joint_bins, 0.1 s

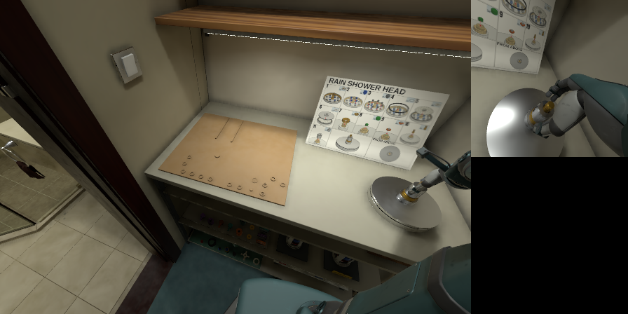R joints 37 4 115 23 17, 483 -288 107, 14 12 -98, 64 -77 -1, 61, tips 15 8 124, 24 85 125, 6 85 125. Torso joints 478. Base. Camera 18 193 581, 68 17 -71, 24 -97 0

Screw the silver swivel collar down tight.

128 127 126 131 124 162 128 128 128 128 128 128 128 128 128 128 128 128 128
